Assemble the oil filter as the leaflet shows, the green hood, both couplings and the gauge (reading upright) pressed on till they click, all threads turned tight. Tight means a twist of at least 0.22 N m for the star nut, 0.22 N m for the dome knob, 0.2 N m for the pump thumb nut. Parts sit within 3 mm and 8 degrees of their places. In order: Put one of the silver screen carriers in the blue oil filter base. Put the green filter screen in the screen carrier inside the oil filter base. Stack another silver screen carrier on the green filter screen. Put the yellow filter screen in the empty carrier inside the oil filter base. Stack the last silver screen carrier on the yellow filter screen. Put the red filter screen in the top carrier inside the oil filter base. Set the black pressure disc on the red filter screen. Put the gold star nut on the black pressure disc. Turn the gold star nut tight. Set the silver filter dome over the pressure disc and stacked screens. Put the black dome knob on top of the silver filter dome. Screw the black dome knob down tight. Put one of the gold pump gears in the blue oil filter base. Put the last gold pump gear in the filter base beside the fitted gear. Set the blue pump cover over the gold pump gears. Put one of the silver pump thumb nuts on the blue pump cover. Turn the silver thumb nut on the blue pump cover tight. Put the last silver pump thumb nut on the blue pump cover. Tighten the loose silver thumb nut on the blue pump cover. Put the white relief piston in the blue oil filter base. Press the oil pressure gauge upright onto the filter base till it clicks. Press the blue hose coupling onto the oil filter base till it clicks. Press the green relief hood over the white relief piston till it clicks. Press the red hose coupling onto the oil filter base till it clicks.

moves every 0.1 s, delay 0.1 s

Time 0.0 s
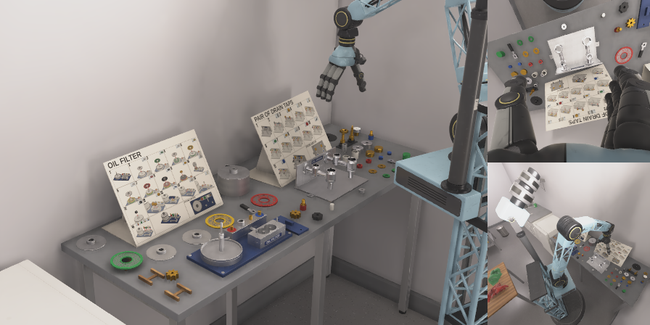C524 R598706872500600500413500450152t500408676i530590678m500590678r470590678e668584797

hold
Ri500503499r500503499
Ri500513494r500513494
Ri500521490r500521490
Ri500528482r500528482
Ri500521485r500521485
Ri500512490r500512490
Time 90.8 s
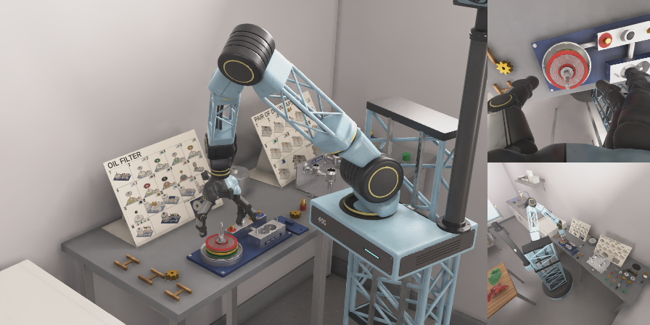C524 R486770730502600503584497554112t500430676i530609669m500565678r470609669e504613656

R499479500t500499500i500511491r500513490
R499490500t500501500i500508494r500510492
hold
R500500500t500503500i500502498r500503497
hold
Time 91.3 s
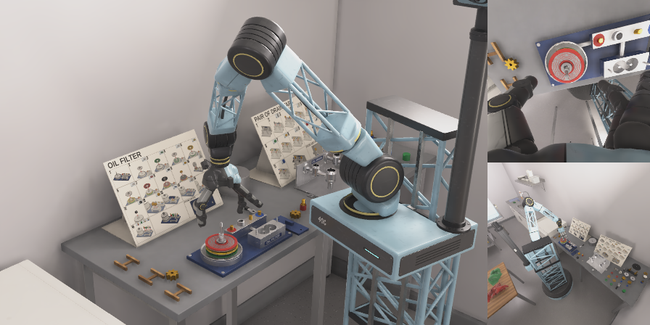C524 R486762730503600503584496554116t500428676i530624657m500567678r470622660e510609653

R500498500
R500493500i500501499r500504496
R500486500
R500483499
R501484500
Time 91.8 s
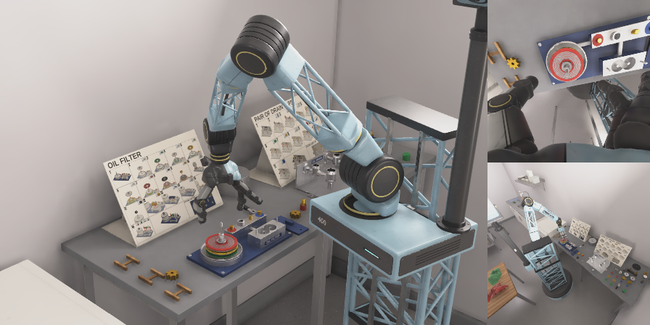C524 R486758730502600503584496554114t500430676i530625657m500567678r470622659e512607652

R500490500r500503497
hold
hold
hold
Rr500505496 B500500504
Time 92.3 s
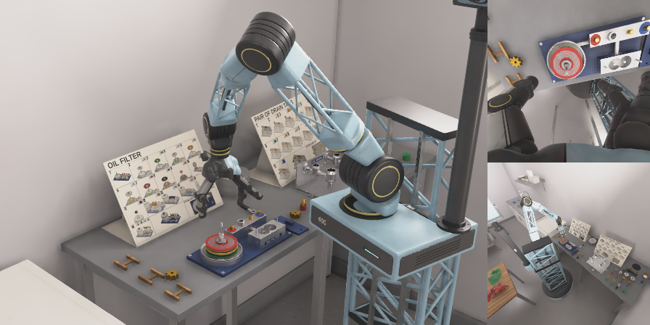C524 R486755730503600503584496554114t500430676i530625657m500567678r470621660e515605650

B500500517
B500500535
R500500498501500500500r500501499 B500500551
B500500559
B500500560
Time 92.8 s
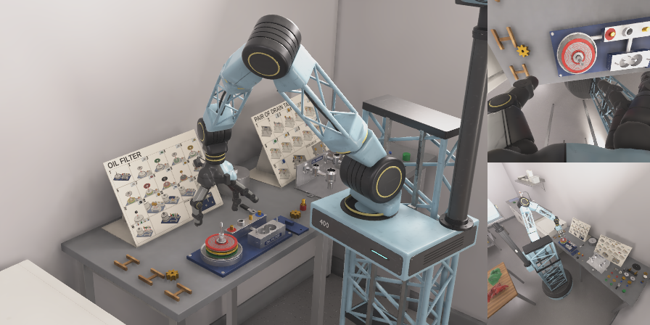C524 R482755717502600504578496563114t500430676i530625657m500567678r470625656e518605643

B500500554
B500500541
B500500524
B498500508
R500500502 B493500500
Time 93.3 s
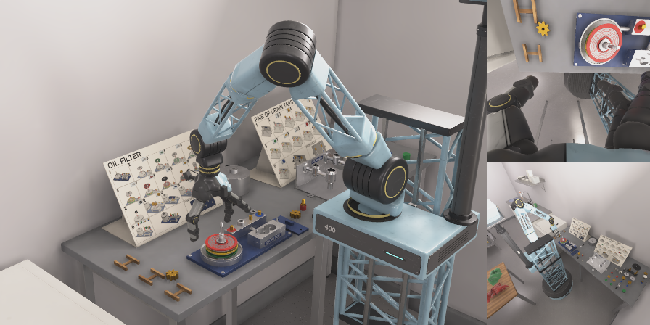C524 R479755699502600504568496573114t500430676i530625657m500567678r470625657e527605629

B485500499
B477500499
B469500500
B462500500
B455500500
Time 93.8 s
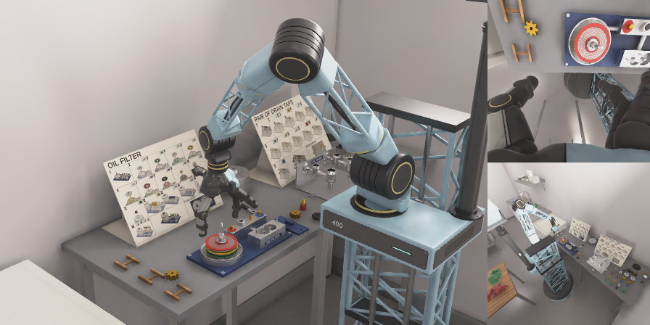C524 R486755707502600504568496573114t500430676i530625657m500567678r470625657e533605636

B449500500
B443500500
B438500500
B434500500
B430500500
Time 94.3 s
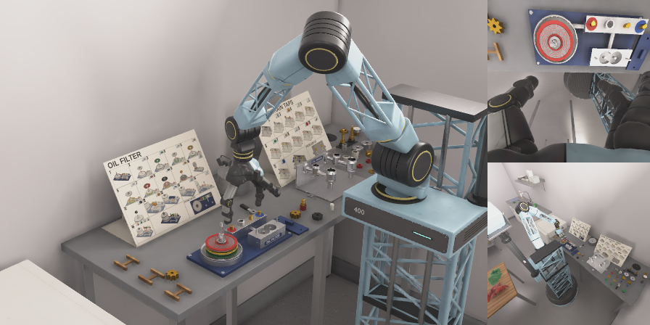C524 R505755728502600504568496573114t500430676i530625657m500567678r470625657e551605655

B427500500
B425500500
B424500501
B424500501
B424500501
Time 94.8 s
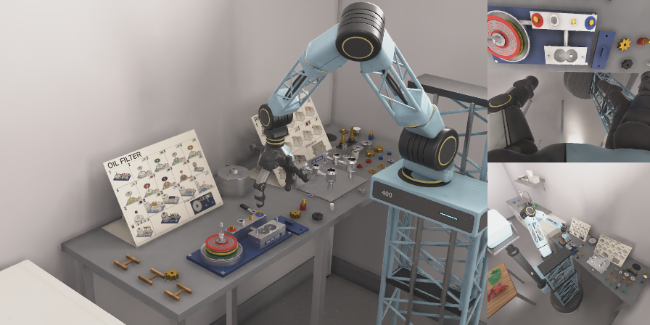C524 R531755755502600504568496573114t500430676i530625657m500567678r470625657e576605683

B425500500
B427500500
B431500500
B435500500
B439500500
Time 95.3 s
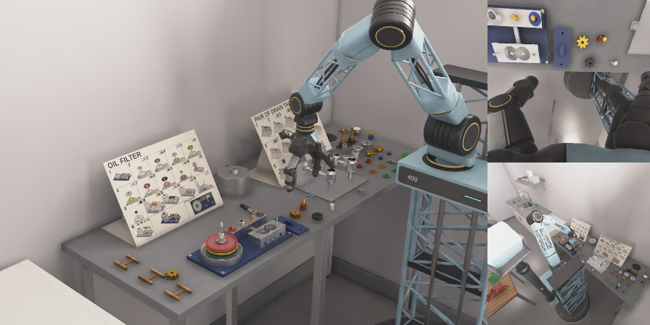C524 R556755783502600504568496573114t500430676i530625657m500567678r470625657e602605710

B444500500
B450500500
B457500500
R499500499 B464500501
B471500501
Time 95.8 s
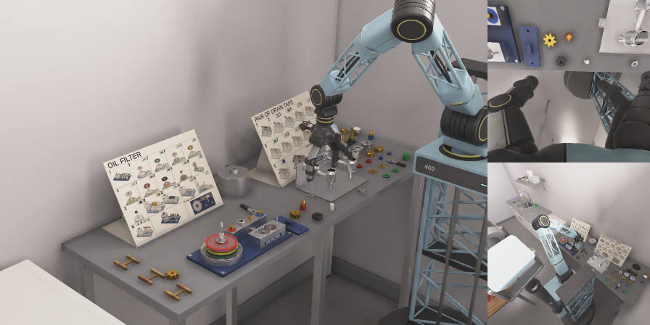C524 R574755802501600504568496573114t500430676i530625657m500567678r470625657e621605731

B478500500
B486500500
B494500499
B499500496
B501500488
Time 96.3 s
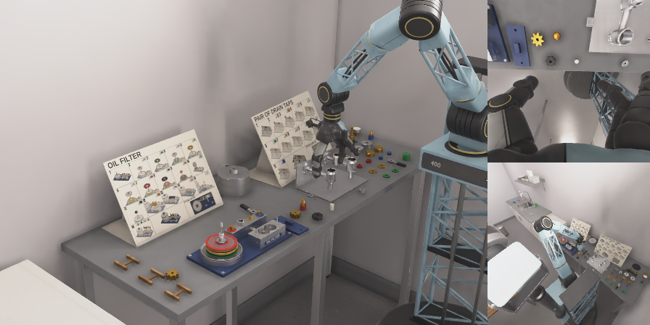C524 R579755808501600504568496573114t500430676i530625657m500567678r470625657e628605738

B500500478
R500500502 B500500469
B500500461
B501500453
B500500445
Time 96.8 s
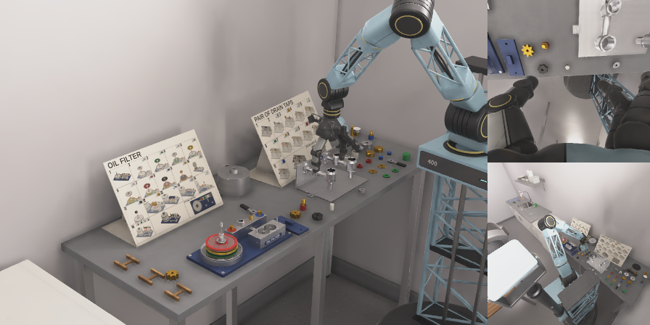C524 R581755820502600504575496566114t500430676i530625657m500567678r470625657e623605744

B500500438
R501500501 B500500433
B500500428
B500500424
R500499501500501500500 B500500420
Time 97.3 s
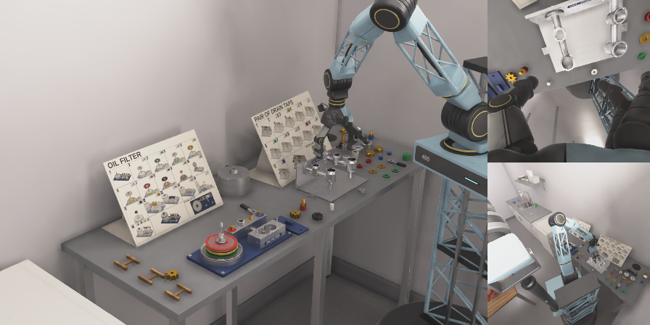C524 R590755848503600503588496547114t500430676i530625657m500567678r470625657e614605764

B500500418
R500500500 B500500418
B500500418
B500500419
B500500421
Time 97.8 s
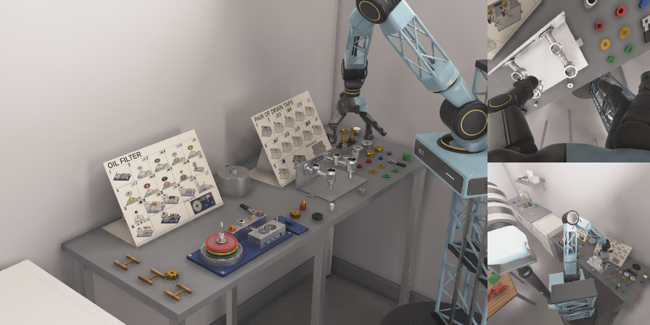C524 R611755878504600502598496519114t500430676i530625657m500567678r470625657e608605791

B500500425
B500500429
B500500434
B500500440
B500500447
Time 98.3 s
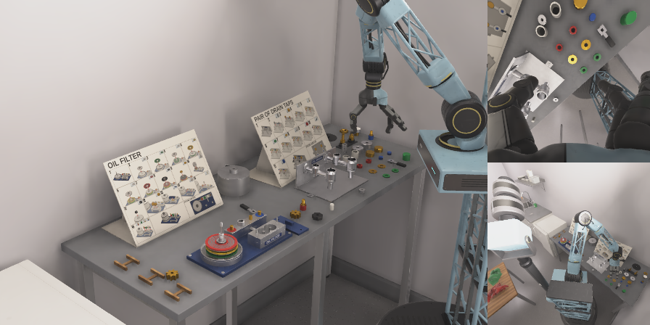C524 R635755899504600501600496493114t500430676i530625657m500567678r470625657e611605816

R499500499 B500500455
B500500463
B500500471
R500500500500499500500 B500500480
B500500490
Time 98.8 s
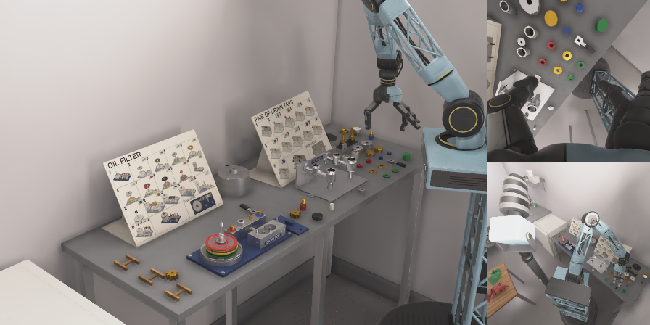C524 R650755908504600501598496480114t500430676i530625657m500567678r470625657e615605829

R499499499
hold
hold
hold
R500492500t500502500m500498500
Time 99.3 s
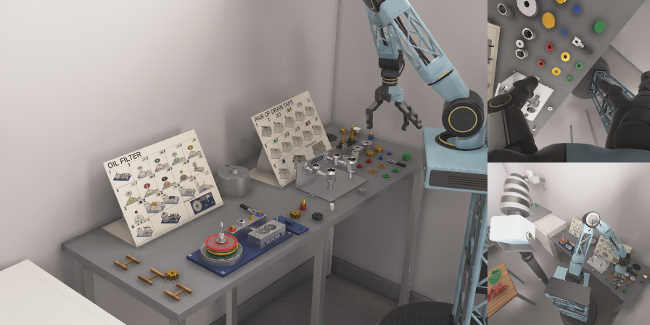C524 R651755908504600501598496479114t500430676i530625657m500567678r470625657e616605831

R499486501t500506500m500494500
R495487509500497500500t500509500m500491500
R489494519500494500500t500511500m500489500
R480500535500488500500t500509500m500489500
R473505545500482501500t500507500m500488500
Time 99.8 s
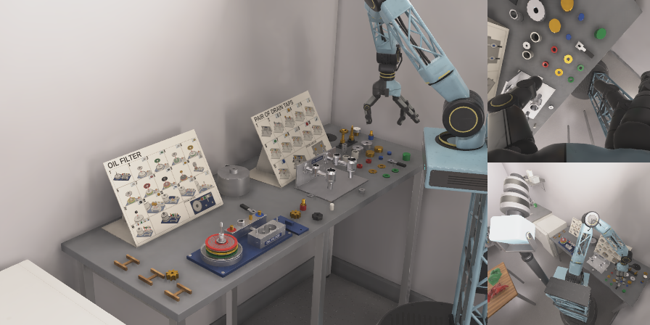C524 R647750913504600501599496485096t500438676i530625657m500558678r470625657e616604829

R469509553500476501500t500505500m500488497
R468513556500473501500t500506500m500488491
R468516557500470502500t500507500m500488487
R468519556500469502500t500508499m500489485e498527543
R468522555500468502500t500510494m500496493e499530543
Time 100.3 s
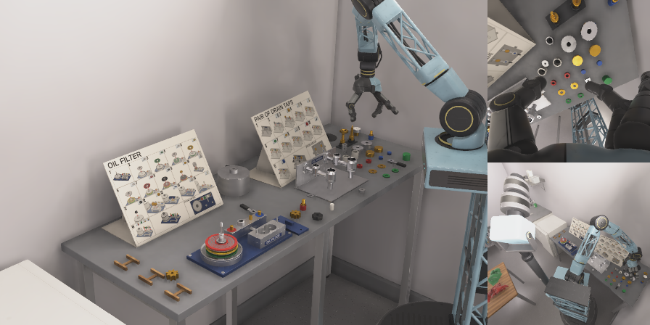C524 R632757940503600501595497531069t500447676i530625657m500538668r470625657e613615847

R468525554500467502500t500511489m500497495e501532543
R469527553500467502500t500512484m500498498
R470530552500468502500t500511487m500501500
R470533550500469502500t500505498i500498502m500497498r500498502
R470535548501471502500t500496504i500500501m500500499r500499500
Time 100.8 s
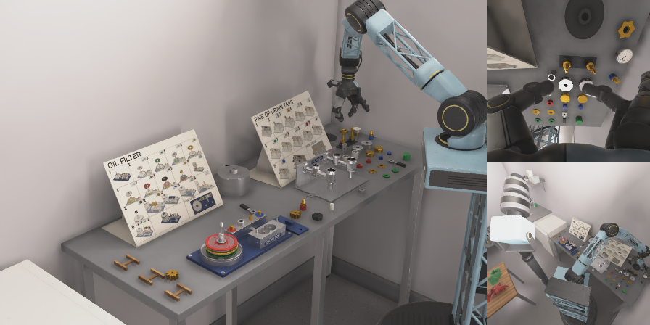C524 R616770967501600500563499578047t500464660i530625657m500534661r470625657e612633870

R473534543501476502500t500497500m500498499
R477532537501481501500t500501496
R483527527501487501500t500503496
R489522519501491501500t500502500i500500499m500495499r500503497
R494517510t500500499i500502498m500501500r500505495
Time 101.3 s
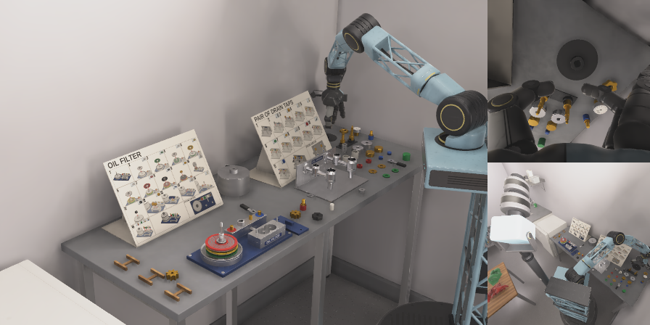C524 R604786986501600499532501595045t500464659i530623659m500532660r470619662e614656887

R498514503t500499500m500499500
R500509500501500501500t500501498i500505496m500502500r500505496
Rt500501499
Rm500501500r500505496
Rt500501500i500501499r500504496
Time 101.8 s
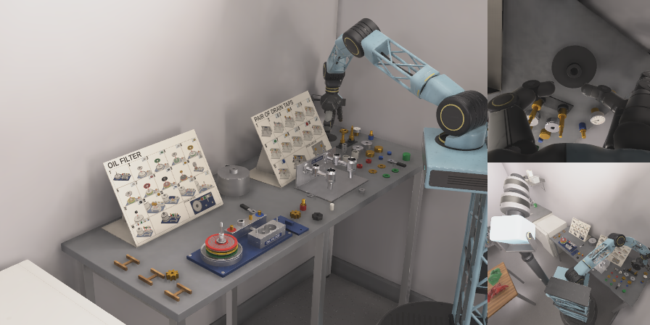C524 R603791988500600500529500596044t500464658i530624657m500532660r470622660e615661890

R499500499
hold
hold
hold
R497507505
R494514510
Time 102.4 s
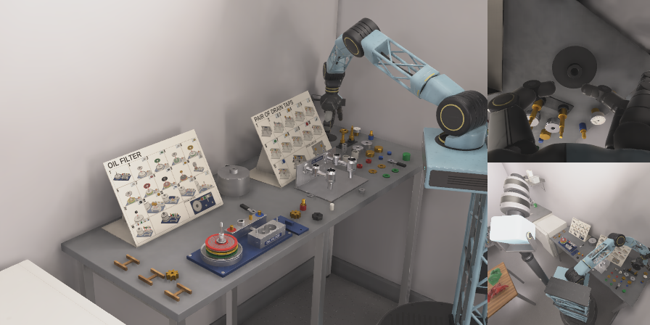C524 R603791988500600500529500596044t500465658i530625657m500532660r470625657e615661890

R494520511
R496520508
R498516504
R499511501
R499506500
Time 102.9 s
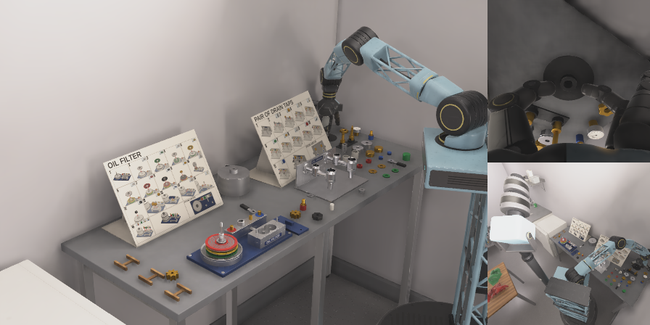C524 R601800992500600499529501596044t500465658i530625657m500532660r470625657e615670894

hold
hold
hold
Rt500505500m500497500
Rt500506500m500495500
Rt500506500
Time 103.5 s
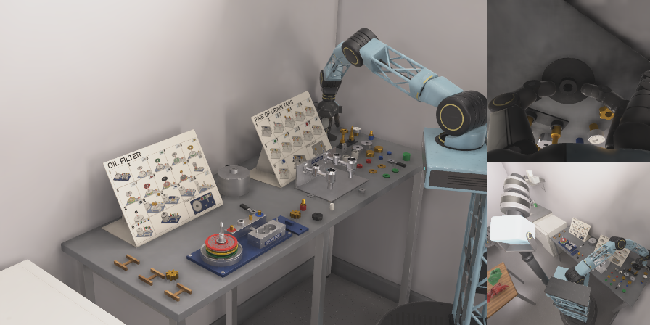C524 R600801992500600500529500596041t500467658i530625657m500531660r470625657e615671894

Rt500505500m500495500
Rm500495500
Rt500503500m500495500
Rt500503500m500495501
Rm500495500
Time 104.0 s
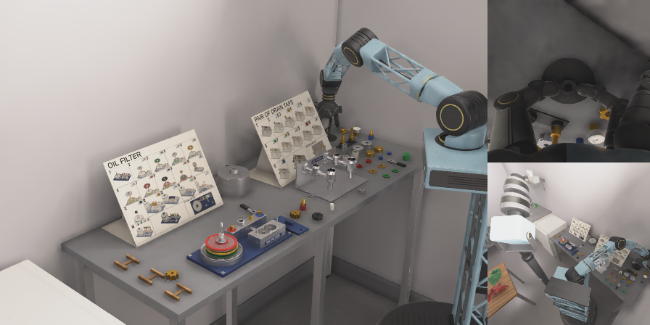C524 R600801992500600500529500596027t500473658i530625657m500523660r470625657e615671894

Rt500500499m500498499r500499501
Rt500501498i500497503m500496497r500496504
Rt500503498i500495504m500494497r500494505
Ri500495504r500493506
R500495500i500496503r500496503
R500488500i500495504m500496499r500495503e498493496
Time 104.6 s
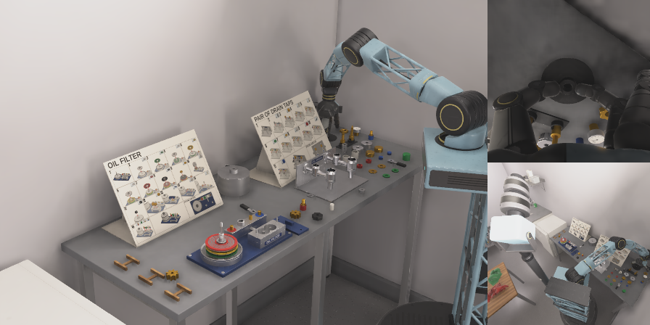C524 R600801992500600500529500596025t500473658i530620661m500521659r470619662e615671894

R501475498501499500500t500504499i500495504m500496499r500496503e497482492
R501460495500497500500i500494504m500495499r500496503e499471488
R503447488500496500500t500505498i500495503m500494498r500496503
R505441479500495500500t500505498i500495503m500492497r500495503
R506442468500493500500t500506497i500496503m500491496r500495503
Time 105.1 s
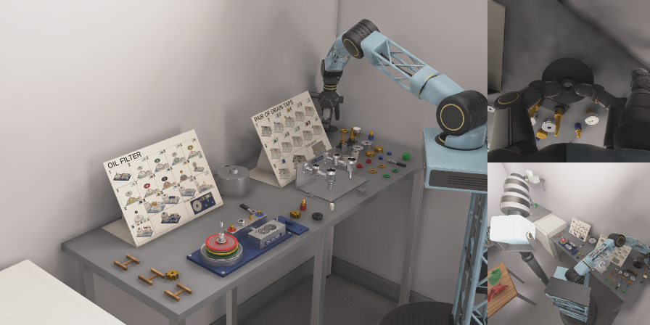C524 R601786990500600500526500597024t500474658i530613666m500521660r470614666e614659889

R507446458499492499500i500495503m500490496r500495503
R507452451499492499500t500507497i500495503m500490495r500495503
R505458446499492499500t500508497i500495503m500489495r500495503
R502463441499492499500i500495503m500488494r500495503e504451453
R501468438499491499500t500509496i500495503m500487494r500495503e505455452
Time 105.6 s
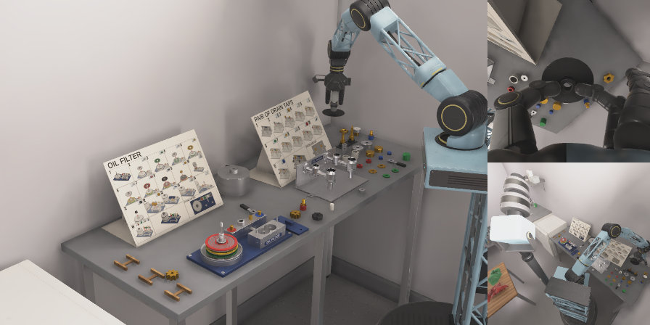C524 R604760968499600502513499599023t500474658i530606670m500521660r470606670e617629870

R497473436498491499500i500495503m500486493r500495503
R495477434498491499500t500510495i500495503r500495503
R491481434499490499500i500495502m500485492r500495502
R488485433499489499500i500495502r500495502
R484488433499489499500
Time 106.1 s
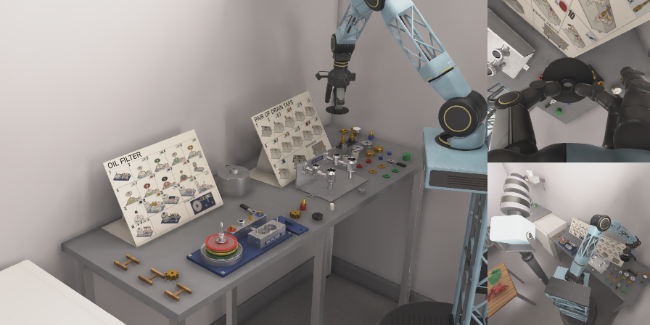C524 R602747936499600501497499600023t500474659i530599674m500521660r470599674e622607845

R480491434499490499500
R476493435499490499500
R473495436499489499500i500498501r500498501
R471497437499489499500e504489465
R469498439499489500500e502492468
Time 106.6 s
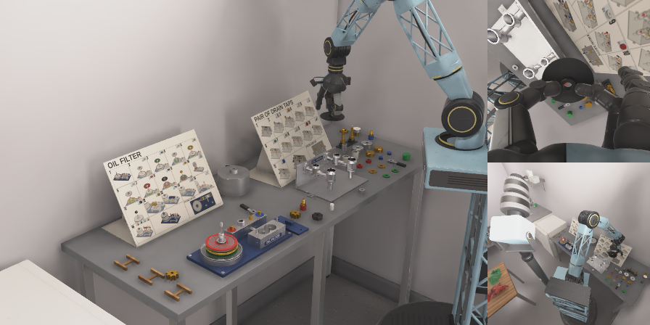C524 R592742903500600501479499598023t500474659i530596675m500521660r470596675e629595824

R467500439499489500500
R466502441499489500500
R465502442499489500500
R464503442499489500500
R463504442499489500500
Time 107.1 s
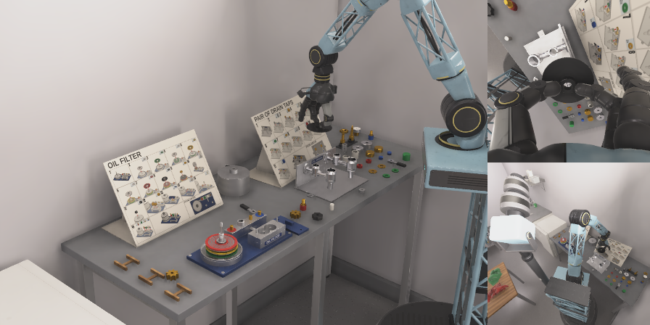C524 R575742872500600501460499592023t500474659i530595676m500521660r470595676e629592809

R462505443499489500500
R462505444500489500500
R462506444500489500500
R462506443499489500500
R461507444499489501500
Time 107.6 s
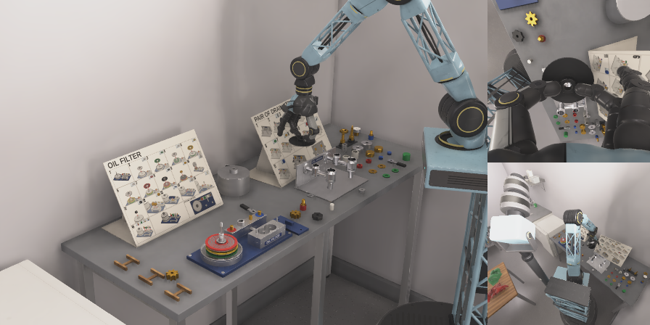C524 R556745842500600501443499582023t500474659i530595676m500521660r470595676e624594798

R461507445499489501500
R462507445500489501500e482514475
R461506444500490500500
R462507443499490500500
R462507444499490501500
